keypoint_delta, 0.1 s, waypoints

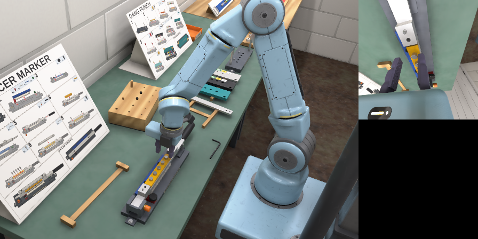R 36 775 811, 0 100 -1, 91 -1 -42, 33. Base. Camera 1717, 5 62 78, 100 -9 0

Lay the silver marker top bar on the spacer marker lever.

R521490532503501508495501494 B500500500
